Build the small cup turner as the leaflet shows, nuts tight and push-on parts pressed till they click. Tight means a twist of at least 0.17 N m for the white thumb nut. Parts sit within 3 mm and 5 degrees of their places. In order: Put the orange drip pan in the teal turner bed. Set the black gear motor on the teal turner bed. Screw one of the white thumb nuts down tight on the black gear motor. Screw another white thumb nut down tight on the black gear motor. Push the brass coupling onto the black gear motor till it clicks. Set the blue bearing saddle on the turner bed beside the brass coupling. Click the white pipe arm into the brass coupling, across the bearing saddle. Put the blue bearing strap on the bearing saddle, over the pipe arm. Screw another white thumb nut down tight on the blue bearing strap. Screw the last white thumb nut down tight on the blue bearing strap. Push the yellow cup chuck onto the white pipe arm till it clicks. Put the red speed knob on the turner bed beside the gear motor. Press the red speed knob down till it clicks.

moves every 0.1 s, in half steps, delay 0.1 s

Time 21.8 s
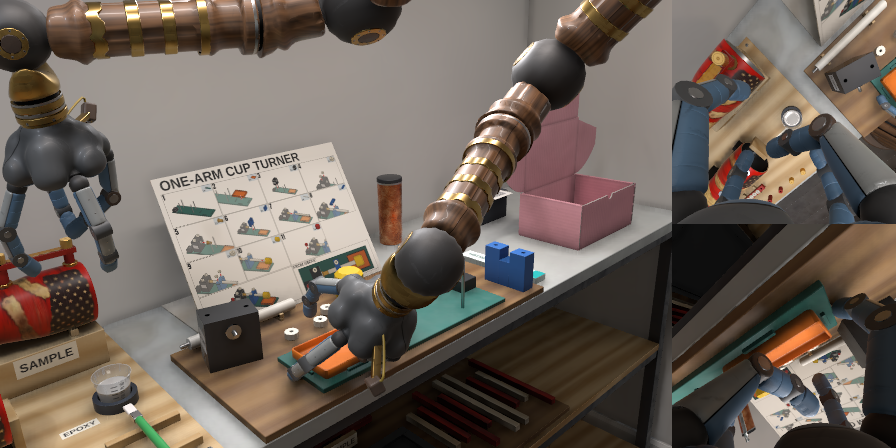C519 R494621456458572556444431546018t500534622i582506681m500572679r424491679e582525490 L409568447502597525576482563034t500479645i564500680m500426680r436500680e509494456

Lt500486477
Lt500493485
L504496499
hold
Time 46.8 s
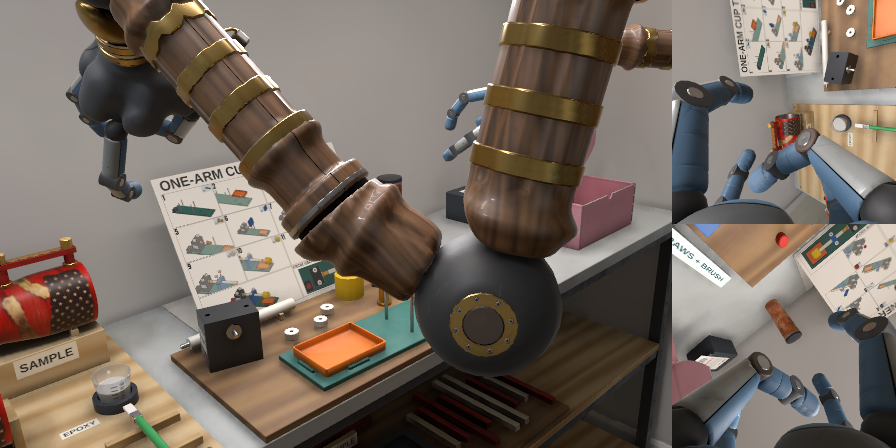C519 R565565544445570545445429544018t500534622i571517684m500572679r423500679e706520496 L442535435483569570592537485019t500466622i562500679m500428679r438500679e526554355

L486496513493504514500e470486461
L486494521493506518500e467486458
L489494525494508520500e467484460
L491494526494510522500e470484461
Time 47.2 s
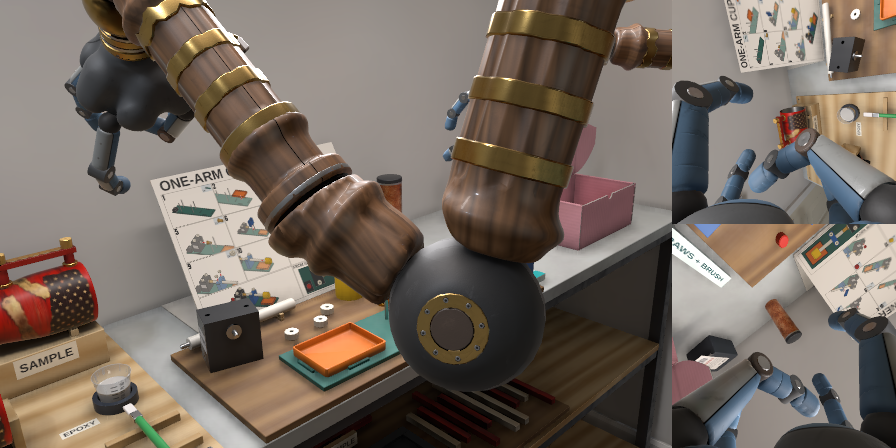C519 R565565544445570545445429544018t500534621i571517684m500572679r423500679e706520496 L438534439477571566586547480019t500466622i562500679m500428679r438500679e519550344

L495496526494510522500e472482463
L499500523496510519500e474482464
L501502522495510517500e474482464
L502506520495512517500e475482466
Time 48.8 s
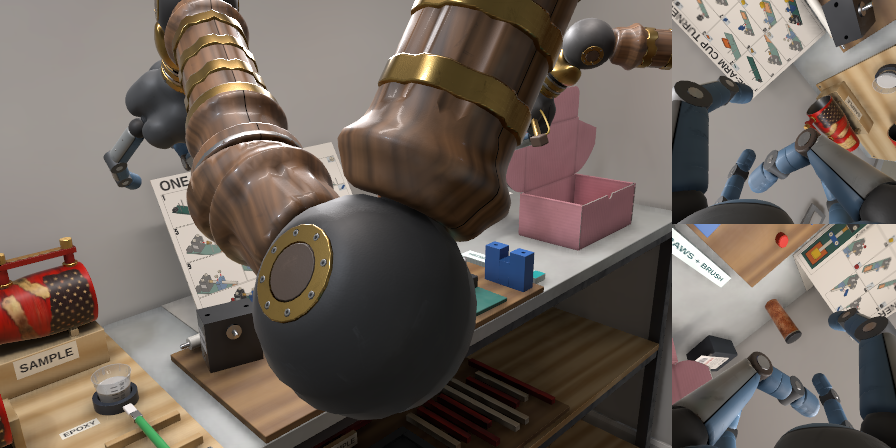C519 R565565544445570545445429544018t500534621i571517684m500572679r423500679e706520496 L443545453467569564549571449019t500466622i562500679m500428679r438500679e502535318

L516520499497508505500e489482478
L516520497497508505500e490482480
L515520495497508507500e490482482
L515518493497508507500e492482481
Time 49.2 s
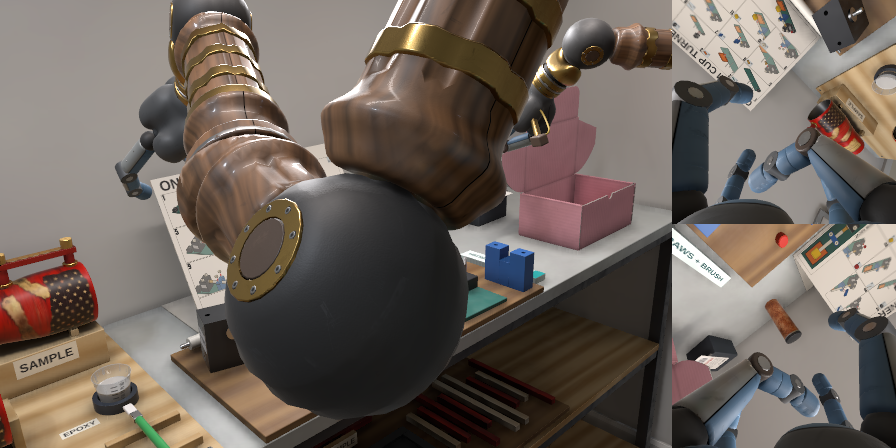C519 R565565544445570545445429544018t500534621i571517684m500572679r423500679e706520496 L446550453468569565543572445019t500466622i562500679m500428679r438500679e500531313

L515516495497508505500e491484486
L515516495496508503500e491484488
L513516495496506503500e491486488
L513516493496506503500e491486488
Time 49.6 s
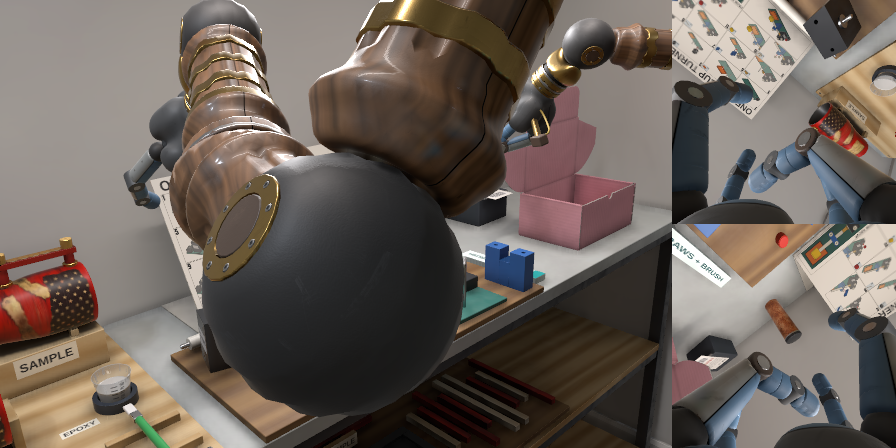C519 R565565544445570545445429544018t500534622i571517684m500572679r423500679e706520496 L449554452469570565537572441019t500466622i562500679m500428679r438500679e499527309

L513514493496506503500e493488487
L513512493498504502500e494490489
L511510494498504502500e496490489
L511510494498504502500e496492491
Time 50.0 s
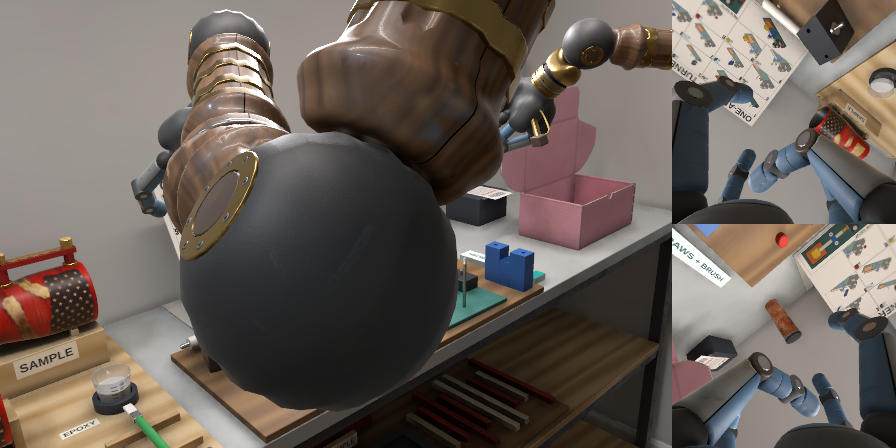C519 R565565544445570545445429544018t500534621i571517684m500572679r423500679e706520496 L452557450470570564532571438019t500466622i562500679m500428679r438500679e498524305

L509508494498504502500e496492493
L507508494e495494495
L507506494498502500500
L507506494
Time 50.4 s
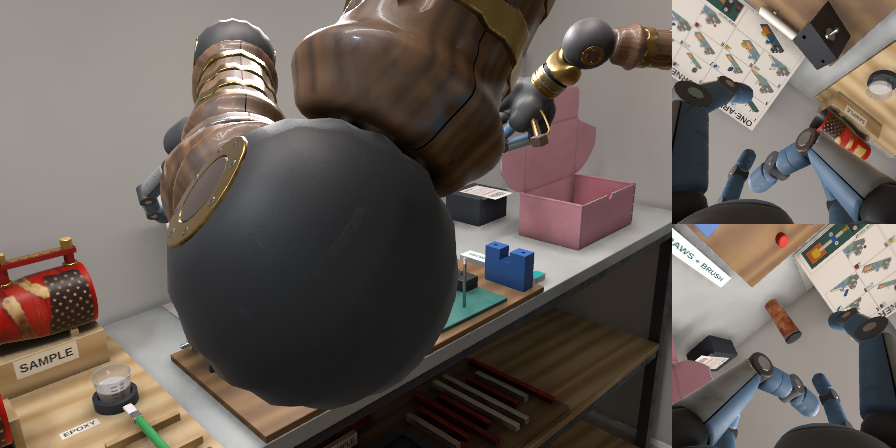C519 R565565544445570545445429544019t500534622i571517684m500572679r423500679e706520496 L453559450470571564530571436019t500466622i562500679m500428679r438500679e497522303

L505504497500502500500
L504502497
hold
hold
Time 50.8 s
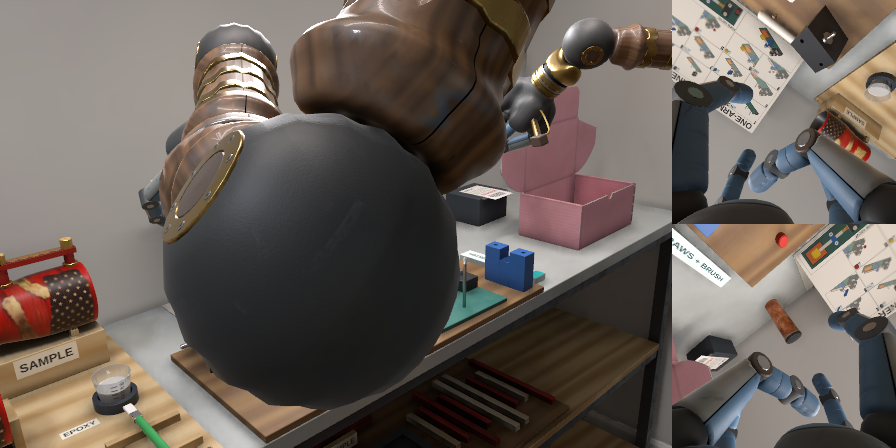C519 R565565544445570545445429544018t500534621i571517684m500572679r423500679e706520496 L454560449471571564530571436019t500466622i562500679m500428679r438500679e497522303

hold
hold
hold
hold
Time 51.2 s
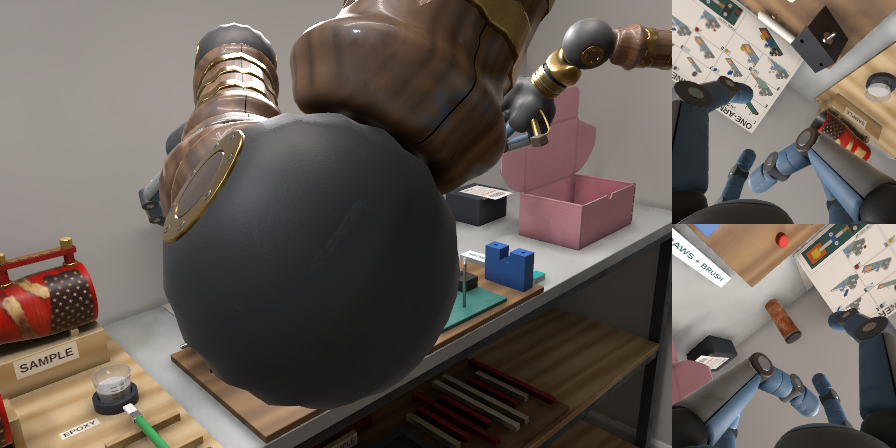C519 R565565544445570545445429544018t500534622i571517684m500572679r423500679e706520496 L454560449471571564530571436019t500466622i562500679m500428679r438500679e497522303

hold
hold
L500498498
hold
L502500498
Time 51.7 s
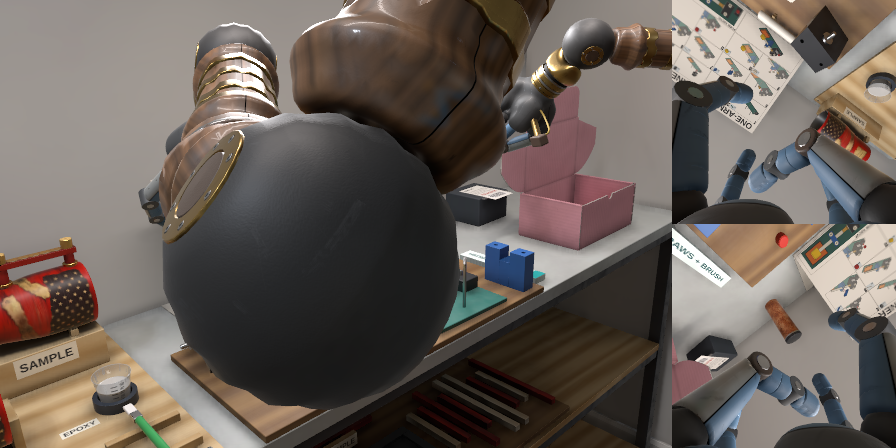C519 R565565544445570545445429544018t500534622i571517684m500572679r423500679e706520496 L454560449471571564530571436019t500466622i562500679m500428679r438500679e497522303

hold
hold
L501514504500500502500e484486499
L500532508e469476498
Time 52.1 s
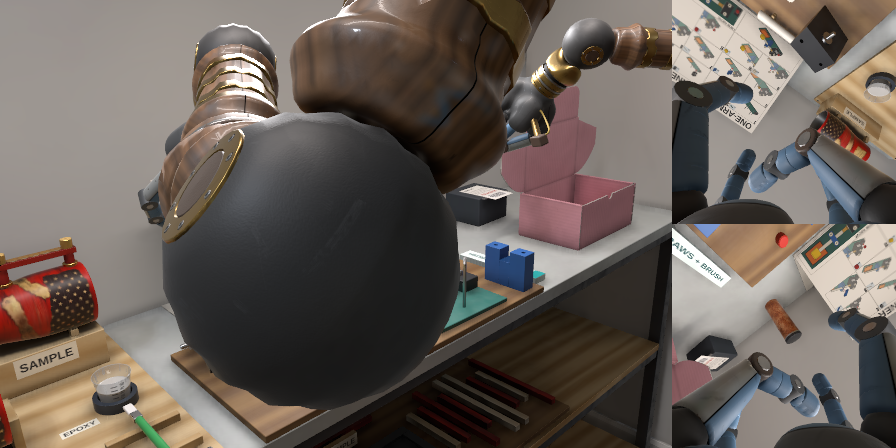C519 R565565544445570545445429544018t500534621i571517684m500572679r423500679e706520496 L454560449471571564530571436019t500466622i562500679m500428679r438500679e497522303

L497558515502500502500e460472502
L497580523507500503500e455474511
L495594526507500503500e459484521
L495598527507502503500e488514531
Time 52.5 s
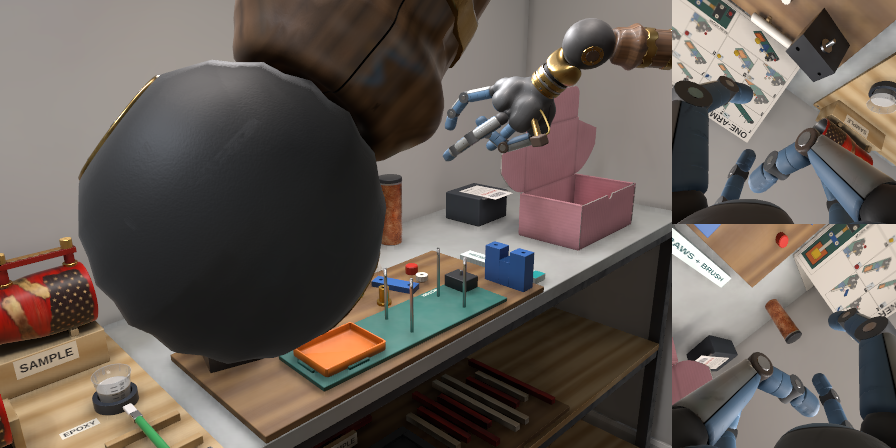C519 R565565544445570545445429544019t500534622i571517684m500572679r423500679e706520496 L453572453470569566529573437019t500466622i562500679m500428679r438500679e489517304

L497594525505502503500e517540533
L499586523505500503500e530550535
L500566518505498503500e525540530
L500544512e517526521
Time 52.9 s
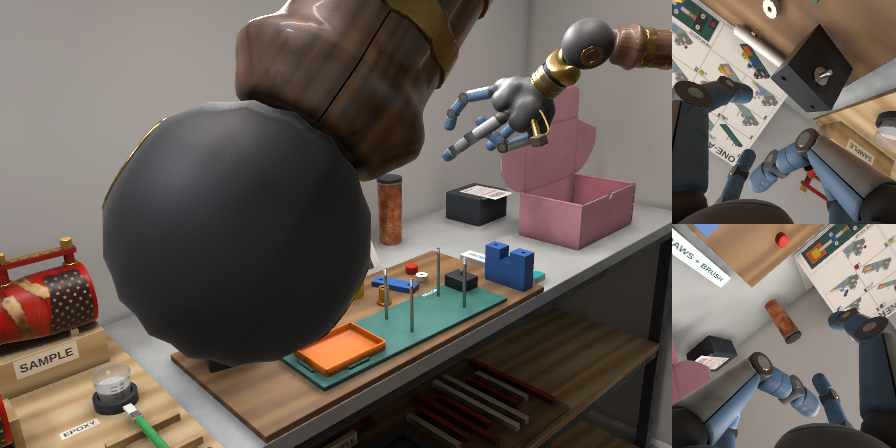C519 R565565544445570545445429544018t500534621i571517684m500572679r423500679e706520496 L451595460469565569527576440019t500466622i562500679m500428679r438500679e492525312

L499520504e508512511
L500506500
L502500498500500500500
hold
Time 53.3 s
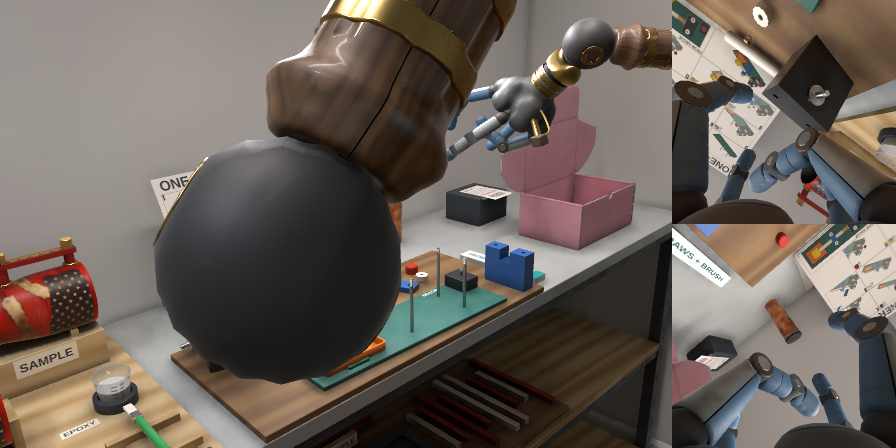C519 R565565544445570545445429544018t500534622i571517684m500572679r423500679e706520496 L451599461468564569526576441019t500466622i562500679m500428679r438500679e493526313

L502500498
L502508498
L504520497
L504532497502500500500
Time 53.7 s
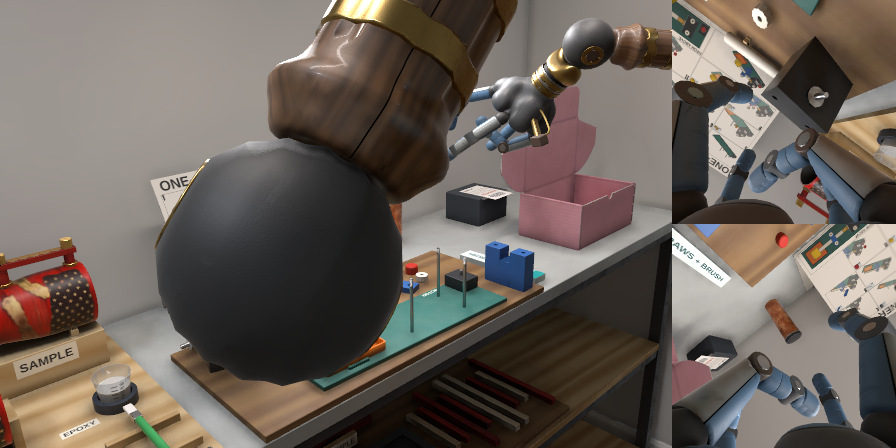C519 R565565544445570545445429544018t500534621i571517684m500572679r423500679e706520496 L451600461468564569526576441019t500466622i562500679m500428679r438500679e494527314

L504536497
L502528498
L502516500
hold
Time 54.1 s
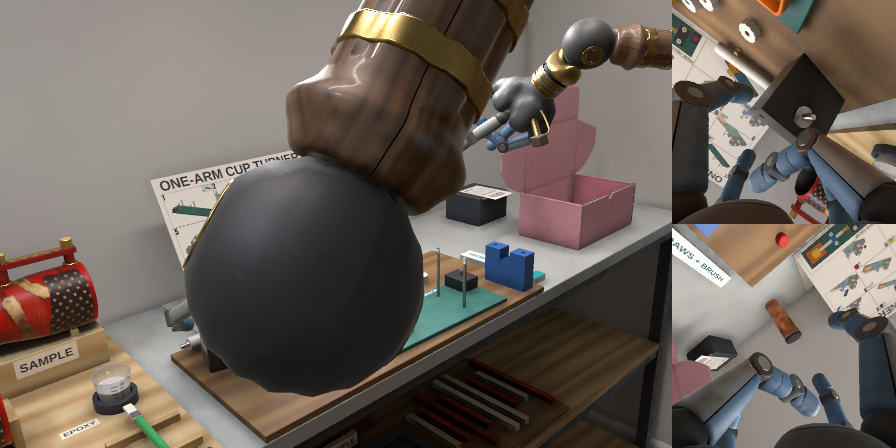C519 R565565544445570545445429544018t500534622i571517684m500572679r423500679e706520496 L452607461468564570527577442019t500466622i562500679m500428679r438500679e496529315

L502500500
hold
hold
Li486500500r513500500
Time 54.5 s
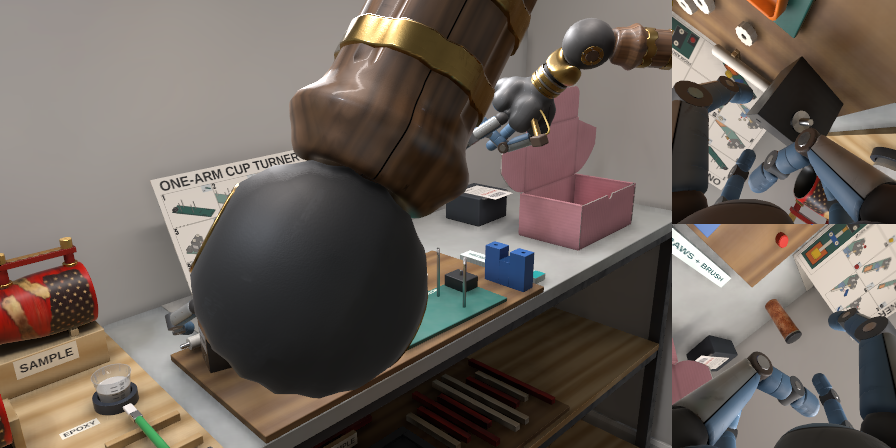C519 R565565544445570545445429544018t500534622i571517684m500572679r423500679e706520496 L452608461468564570527577442019t500466622i562500679m500428679r438500679e496529315

Li486500501r515500501
Li485500500r515500500
Li490500500r511500500
Li484500498r516500498
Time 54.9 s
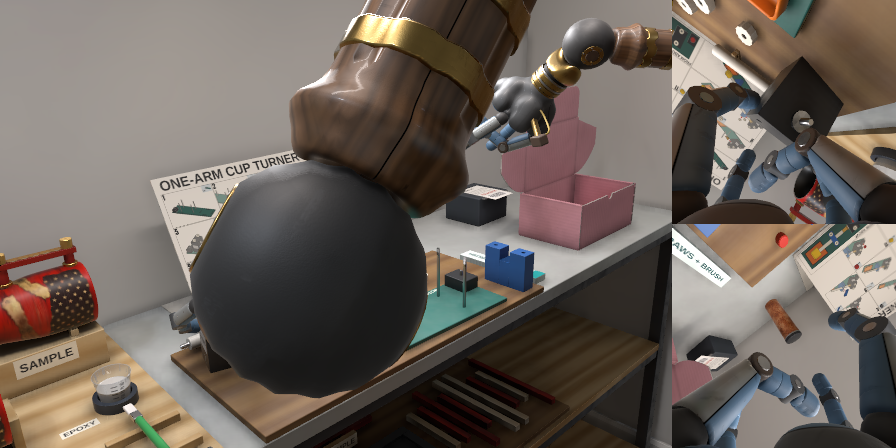C519 R565565544445570545445429544018t500534621i571517684m500572679r423500679e706520496 L452608461468564570527577442019t500466622i551500680m500428679r449500680e496529315

Li483500497r517500497
Li481500496r520500496
Li478500493r523500493
Li477501493
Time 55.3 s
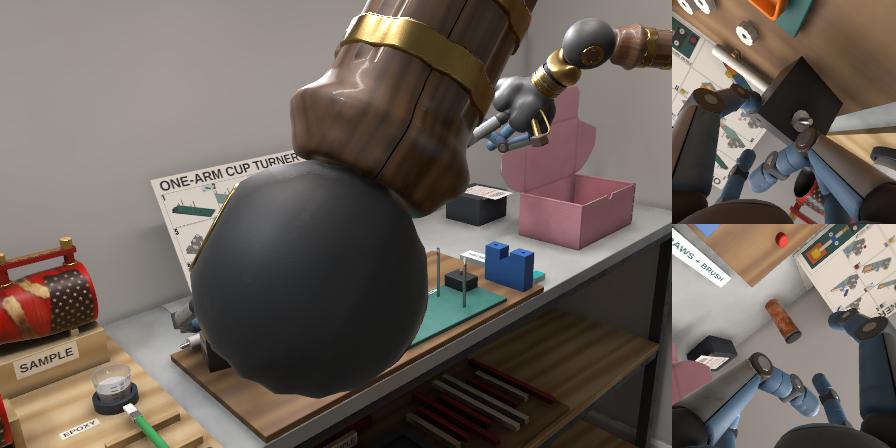C519 R565565544445570545445429544019t500534622i571517684m500572679r423500679e706520496 L452608461468564570527577442019t500466622i550500681m500428679r450500681e496529315

Lr523501493
hold
hold
L500492498
L502480500500502500500
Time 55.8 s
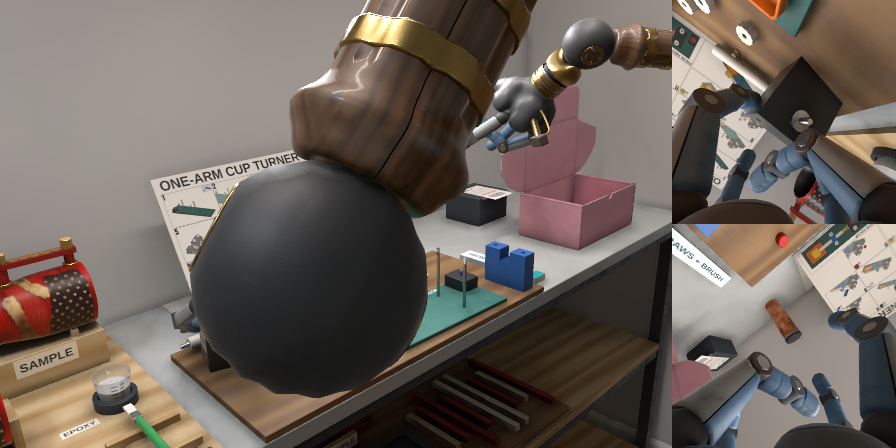C519 R565565544445570545445429544018t500534621i571517684m500572679r423500679e706520496 L452608461468564570527577442019t500466622i550500681m500428679r450500681e496529315

L509456502496510501500
L522436508494520499500
L544426515492534500500
L565428525490542500500e380398523
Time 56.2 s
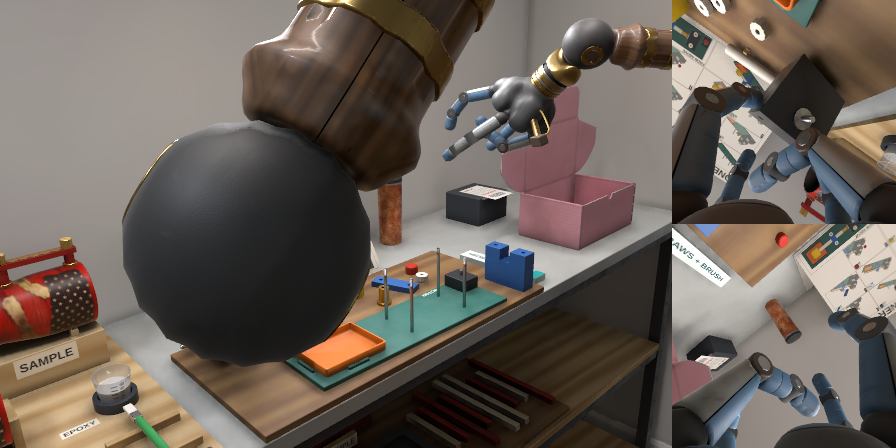C519 R565565544445570545445429544018t500534622i571517684m500572679r423500679e706520496 L454600462474566570522575438019t500466622i550503681m500428679r450503681e487522314

L583432534489542498500e402416539
L598440541491542498500e417430552
L607446543496540499500e426440564
L609452543498536498500
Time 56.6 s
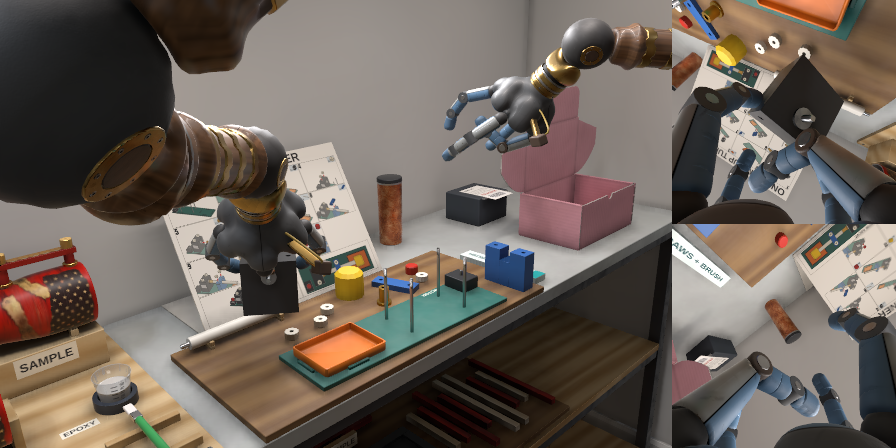C519 R564565544445570545445429544018t500534622i571517684m500572679r423500679e706520496 L471586468495571570502570429019t500466622i550503681m500428679r450502681e466504320

L609458545497534496500
L609462545497534496500
L607468543500532498500
L602472540502530498500e463468596
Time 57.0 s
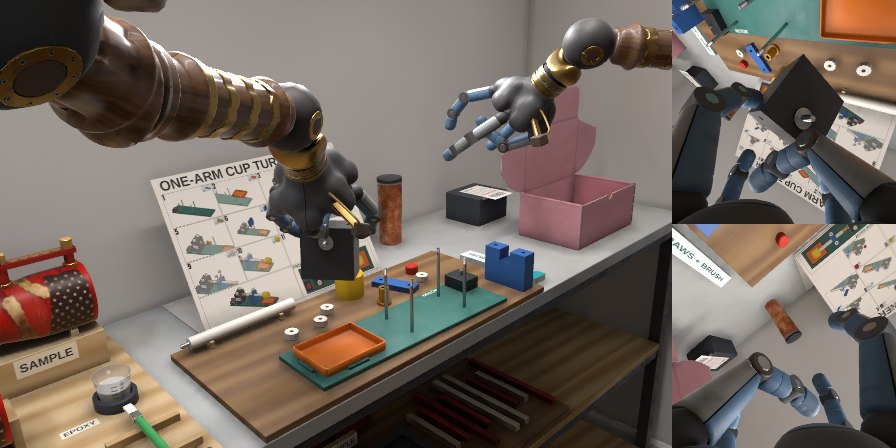C519 R565565544445570545445429544018t500534621i571517684m500572679r423500679e706520496 L498577479516573566482568429019t500466622i550503681m500428679r450502681e453495341

L604476540502532498500e461458608
L609478543503536495500e469458619
L609486545505538495500e475454626
L605494544507542494500
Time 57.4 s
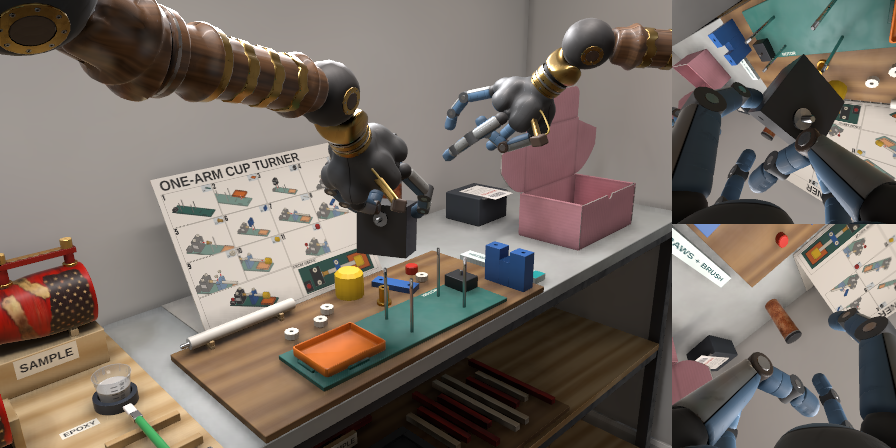C519 R565565544445570545445429544019t500534622i571517684m500572679r423500679e707520496 L522573489534572561467570437019t500466622i550503681m500428679r450502681e446487366

L589506535507542494500
L563516526507536494500
L544522517509532494500
L529522512507526496500
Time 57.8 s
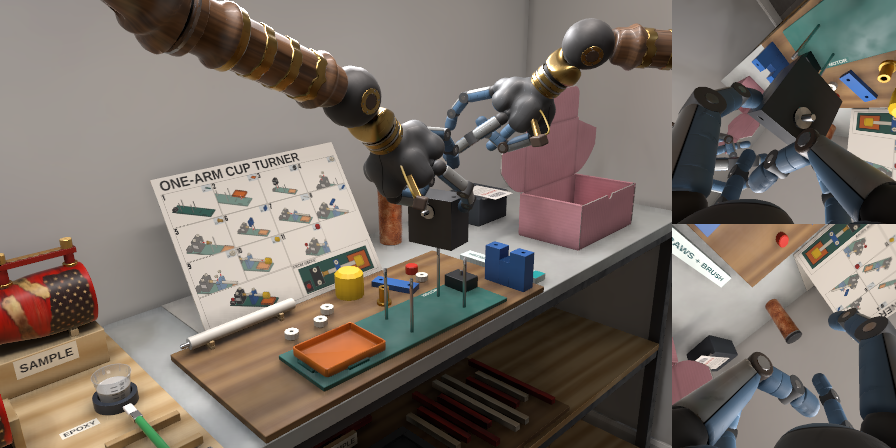C519 R565565544445570545445429544018t500534621i571517684m500572679r423500679e707520496 L540575496553567552453574452019t500466622i550503681m500428679r450502681e446471395

L516520507505518497500
L504512501504510497500
hold
hold
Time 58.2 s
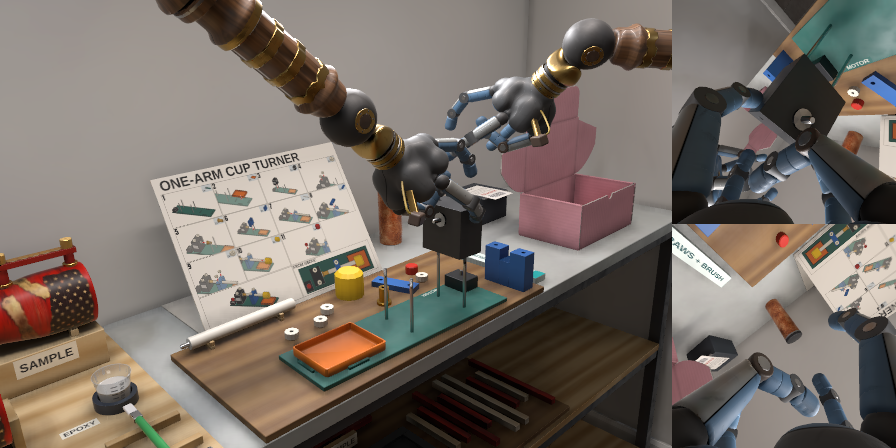C519 R565565544445570545445429544018t500534622i571517684m500572679r423500679e707520495 L544579498560564547449577460019t500466622i550503681m500428679r450502681e449462409

hold
hold
hold
L500500498502500498500
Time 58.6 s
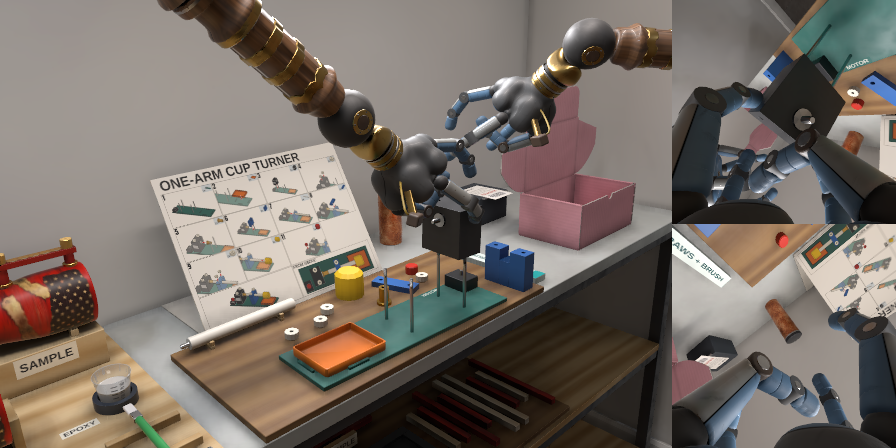C519 R565565544445570545445429544018t500534621i571517684m500572679r423500679e707520495 L544579498560564547449577460019t500466622i550503681m500428679r450502681e449462409

L500502498505500495500
hold
L501498496502500498500
hold
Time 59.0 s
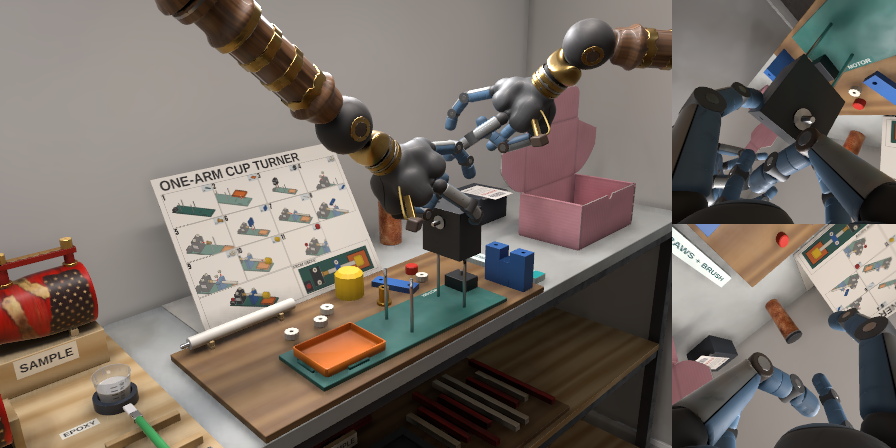C519 R565565544445570545445429544018t500534621i571517684m500572679r423500679e707520495 L544580498562562549451579462019t500466622i550503681m500428679r450502681e449463409

hold
L499500496
L499504496
L499506496
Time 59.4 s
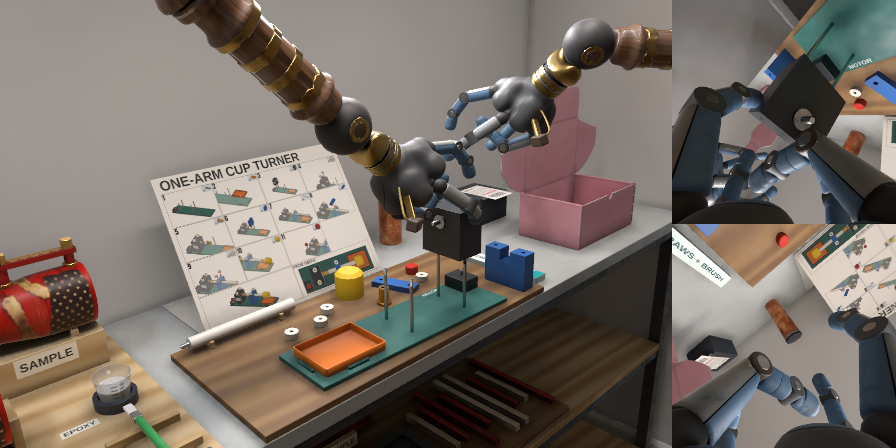C519 R565565544445570545445429544018t500534622i571517684m500572679r423500679e707520495 L544580498562562549452579462019t500466622i550503681m500428679r450502681e449463410

L500504498
L500504498
L501504496
hold
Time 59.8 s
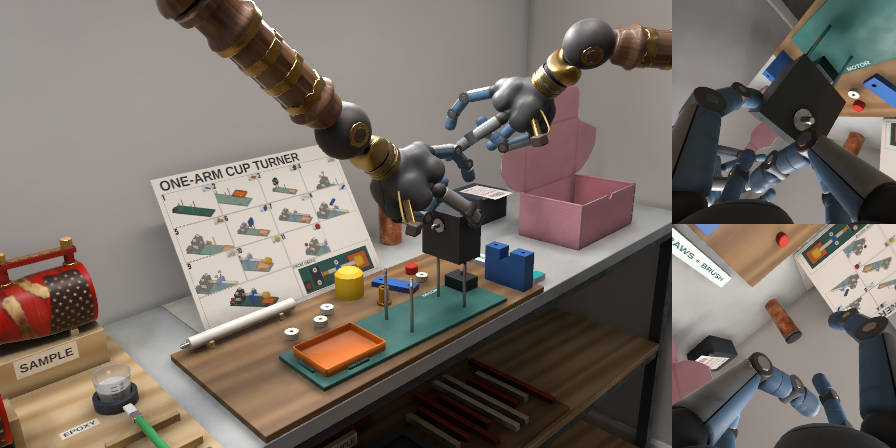C519 R565565544445570545445429544018t500534621i571517684m500572679r423500679e707520495 L544582498562562549452579462019t500466622i550503681m500428679r450503681e450464410

hold
hold
hold
hold
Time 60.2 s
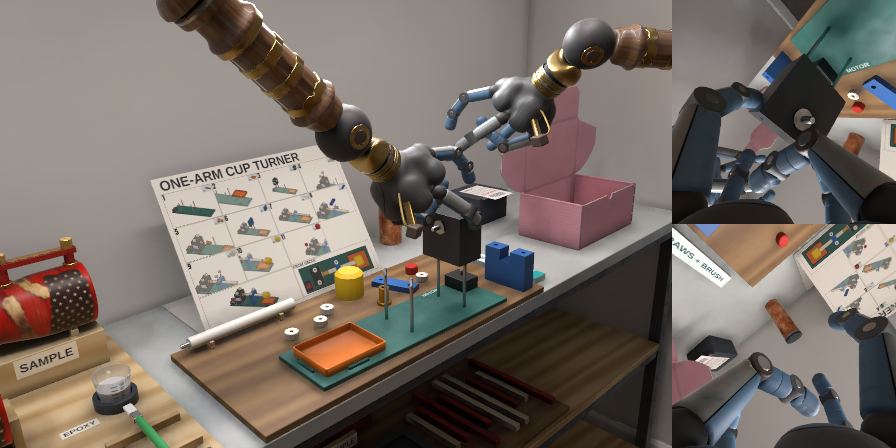C519 R565565544445570545445429544019t500534622i571517684m500572679r423500679e707520495 L544582498562562549452579462019t500466622i550503681m500428679r450502681e450465410

hold
L499496496
hold
hold
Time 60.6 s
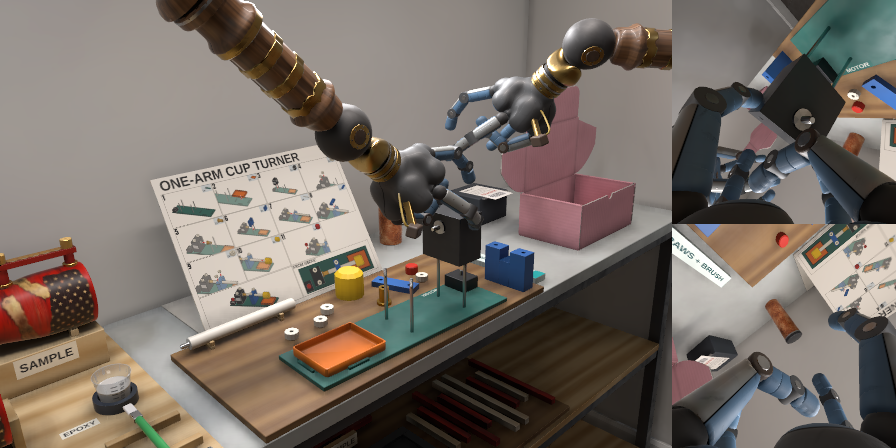C519 R565565544445570545445429544018t500534621i571517684m500572679r423500679e707520495 L544582498562562549452579462019t500466622i550503681m500428679r450502681e450464410

hold
hold
hold
L499504496
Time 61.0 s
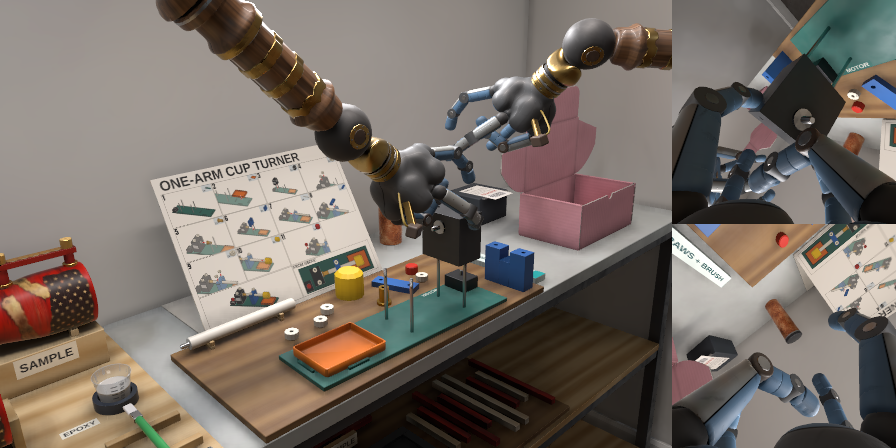C519 R565565544445570545445429544018t500534622i571517684m500572679r423500679e707520495 L544582498562562549452579462019t500466622i550503681m500428679r450502681e450464410

L501514496500498500500
L501526496
L499534496
L500542498
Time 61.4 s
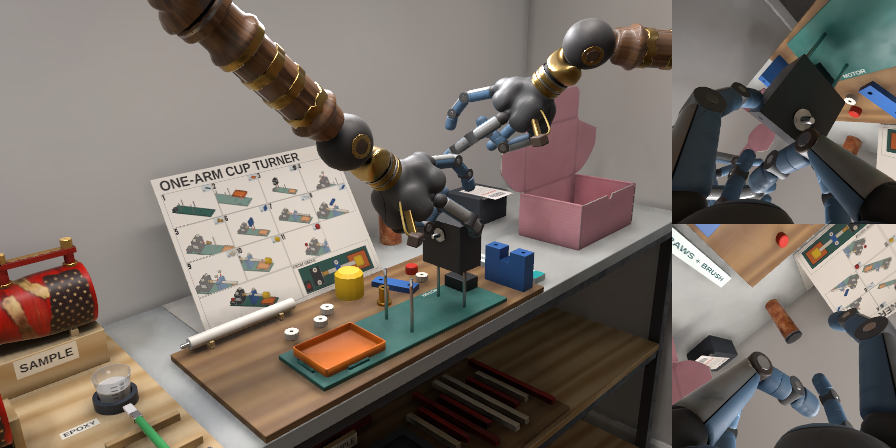C519 R565565544445570545445429544018t500534622i571517684m500572679r423500679e707520495 L543588498561562549452579461019t500466622i550503681m500428679r450502681e451469410

L502544498
L499544496
L499542496
L501536496
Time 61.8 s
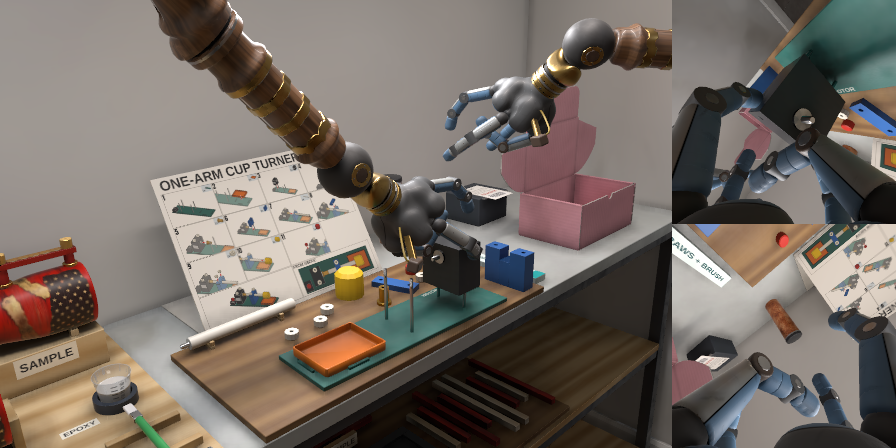C519 R565565544445570545445429544018t500534621i571517684m500572679r423500679e707520495 L544598498562562549452579461019t500466622i550503681m500428679r450502681e454476413

L499530496
L499522496
L499514496
L500508498
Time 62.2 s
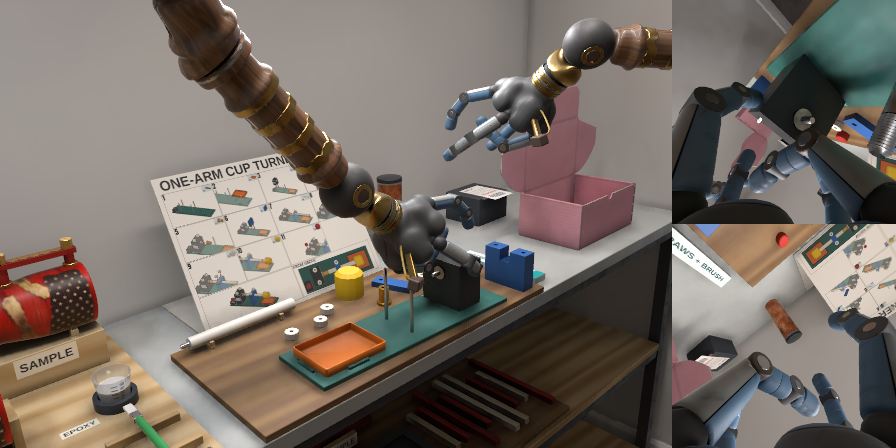C519 R565565544445570545445429544019t500534622i571517684m500572679r423500679e707520495 L544604498562562549452579461019t500466622i550503681m500428679r450502681e456480414

Le508494519
L499500496
hold
hold
